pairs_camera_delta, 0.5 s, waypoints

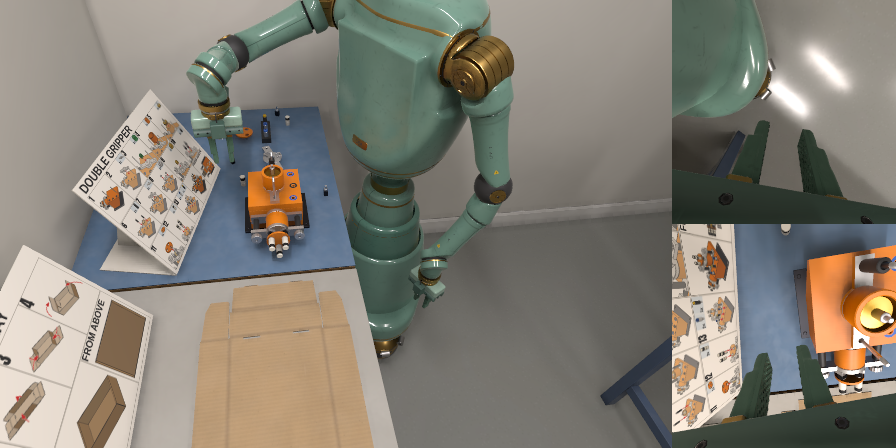R -277 -166 1034, -3 73 69, 97 -13 19, 26. L 282 252 1385, -3 70 71, 60 58 -54, 30. Base. Camera 1638, 3 -70 -71

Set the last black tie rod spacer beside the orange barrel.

R: position x=-68 y=-101 z=+47 rotation rx=-6.6 ry=+20.8 rz=+21.0 grip=+3 | L: position x=+0 y=+0 z=+0 | base forward=+0 left=+0 turn_left=+0.0
